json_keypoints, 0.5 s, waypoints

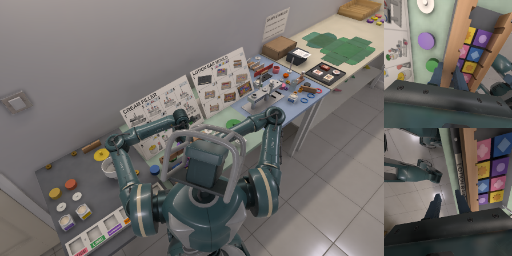R 250 -59 96, 1 1 -100, 87 50 1, 35. L 416 36 111, 0 0 -100, -87 -50 0, 25. Base. Camera -335 57 1056, 68 -6 -73, -14 -99 -5
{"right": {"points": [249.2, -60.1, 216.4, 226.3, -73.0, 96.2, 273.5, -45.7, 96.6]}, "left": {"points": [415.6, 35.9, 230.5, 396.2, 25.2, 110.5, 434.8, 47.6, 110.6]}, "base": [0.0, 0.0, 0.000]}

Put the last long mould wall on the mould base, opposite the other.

{"right": {"points": [249.1, -59.9, 216.4, 226.2, -73.2, 96.2, 273.5, -45.8, 96.6]}, "left": {"points": [416.3, 34.3, 224.7, 407.8, 29.5, 104.7, 425.1, 39.5, 104.7]}, "base": [-0.1, 0.1, 0.000]}
